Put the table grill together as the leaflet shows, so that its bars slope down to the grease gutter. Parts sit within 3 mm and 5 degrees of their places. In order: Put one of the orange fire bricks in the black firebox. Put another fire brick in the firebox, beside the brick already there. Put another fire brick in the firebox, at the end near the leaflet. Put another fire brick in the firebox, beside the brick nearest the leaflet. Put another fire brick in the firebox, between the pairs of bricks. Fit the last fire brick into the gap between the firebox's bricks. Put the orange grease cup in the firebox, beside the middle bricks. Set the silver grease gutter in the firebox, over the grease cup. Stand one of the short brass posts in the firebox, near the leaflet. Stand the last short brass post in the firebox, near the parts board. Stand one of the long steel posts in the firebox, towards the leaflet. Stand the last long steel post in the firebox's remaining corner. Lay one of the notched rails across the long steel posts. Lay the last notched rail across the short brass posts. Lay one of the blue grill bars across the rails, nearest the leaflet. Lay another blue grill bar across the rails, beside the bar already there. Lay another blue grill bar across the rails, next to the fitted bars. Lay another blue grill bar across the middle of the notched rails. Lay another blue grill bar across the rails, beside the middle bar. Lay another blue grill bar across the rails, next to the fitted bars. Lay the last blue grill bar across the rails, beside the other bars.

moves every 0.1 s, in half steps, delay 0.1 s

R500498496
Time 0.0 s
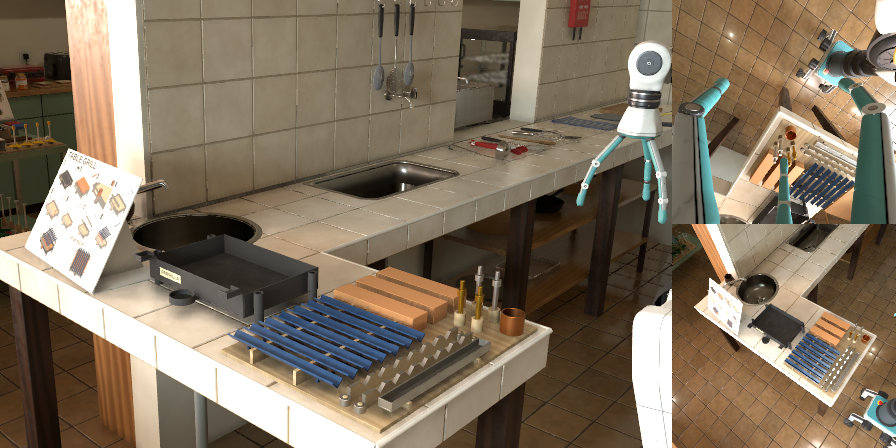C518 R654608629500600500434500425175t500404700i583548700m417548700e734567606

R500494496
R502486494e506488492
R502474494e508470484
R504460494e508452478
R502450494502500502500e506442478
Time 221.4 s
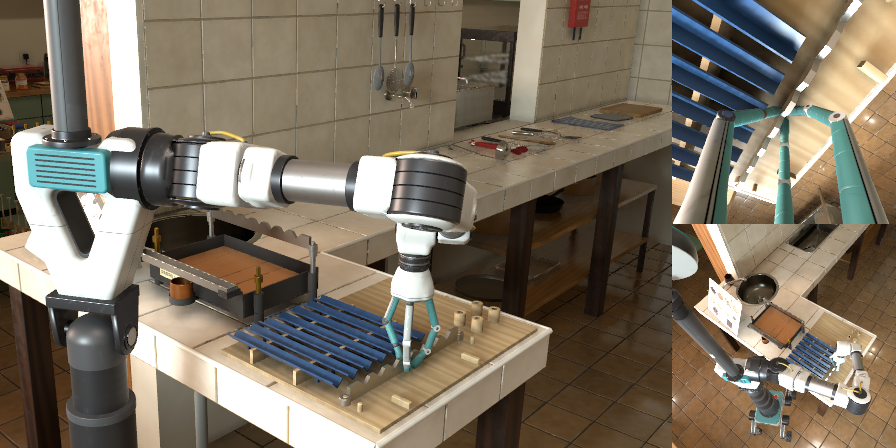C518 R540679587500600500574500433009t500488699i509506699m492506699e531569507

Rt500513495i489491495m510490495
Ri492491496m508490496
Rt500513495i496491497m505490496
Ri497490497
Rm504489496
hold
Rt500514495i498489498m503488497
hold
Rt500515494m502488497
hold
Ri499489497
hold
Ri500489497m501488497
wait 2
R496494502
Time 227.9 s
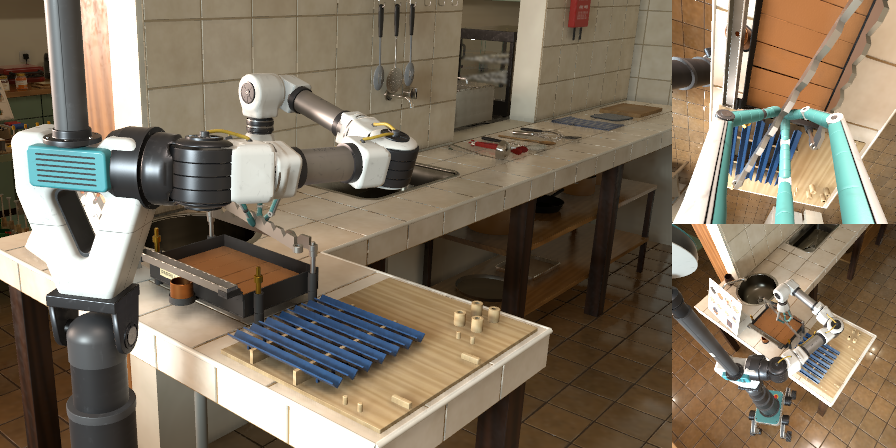C518 R457632662497600497582504557001t500489699i502504697m497504697e526581607

R390494511500478502500e445472563
R394492511502482502500
R406500509502486502500
R422504507502488502500
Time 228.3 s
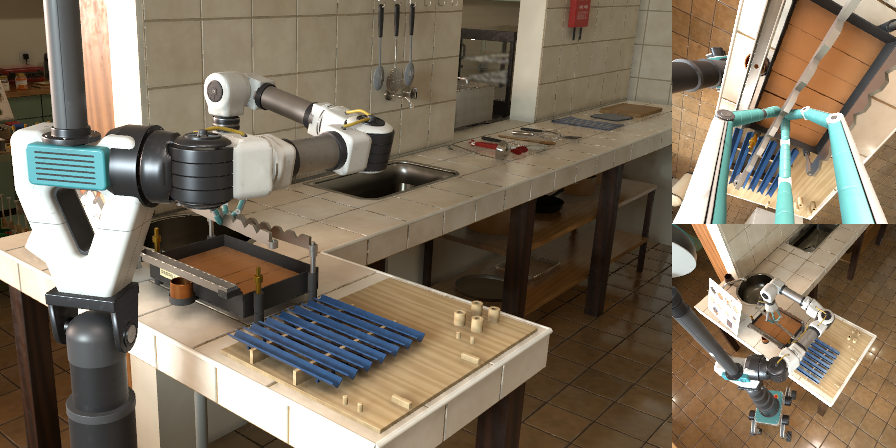C518 R438632665497600497574504567001t500489699i502504697m497504697e515577620

R444516503500490500500
R464526502
R482534500500496500500
R492538498
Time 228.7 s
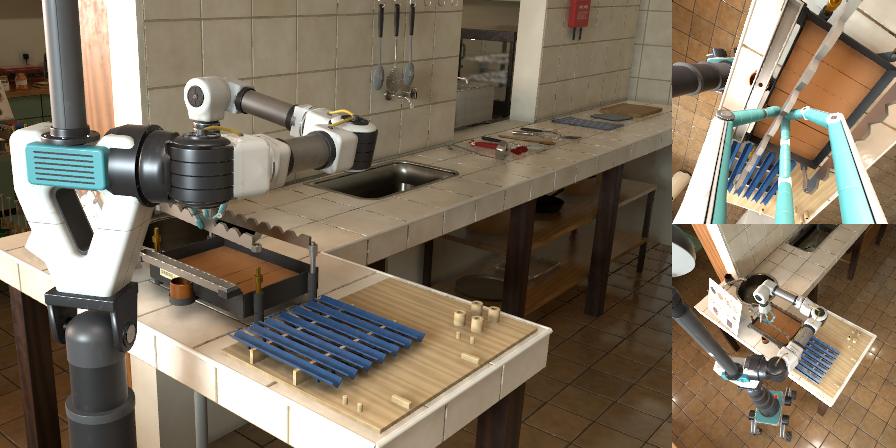C518 R429636666497600497570504571001t500489699i502504697m497504697e508578626

R498534498
R498528496
R496516498
R496506498
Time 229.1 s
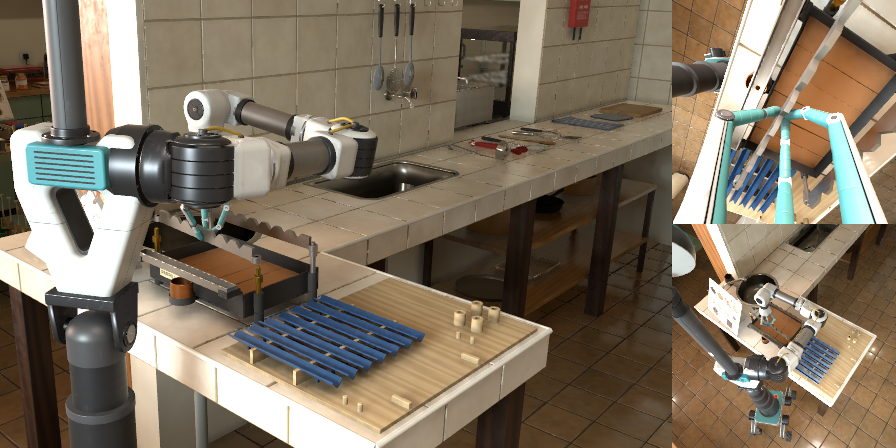C518 R429642666497600497570504571001t500489699i502504697m497504697e508582626

hold
hold
hold
hold
hold
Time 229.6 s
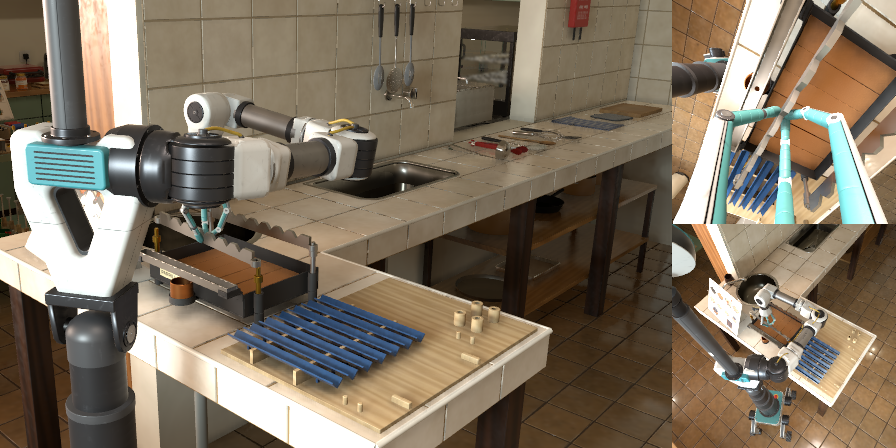C518 R429643666497600497570504571001t500489699i502504697m497504697e508582626

hold
hold
R498494496
hold
hold
R496494496
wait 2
R496494498500498500500
R496494498498496500500
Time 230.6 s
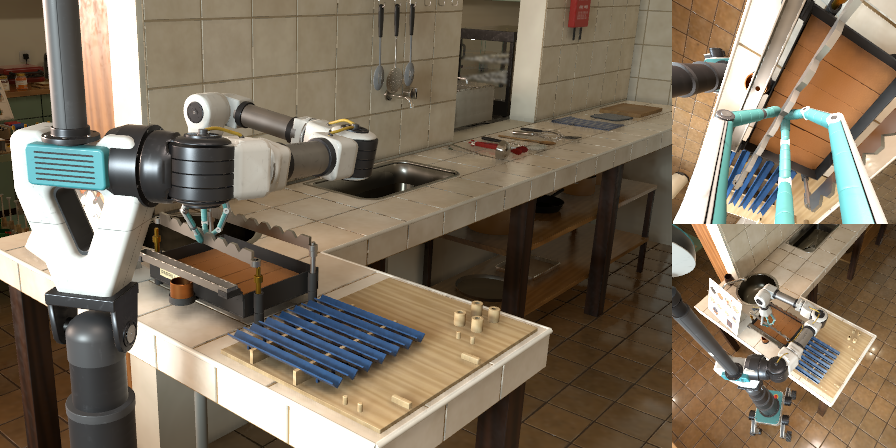C518 R429643666497600497570504571001t500489699i502504697m497504697e508583626

R496496498498494498500
R496496496498494498500
R496496496500494498500
hold
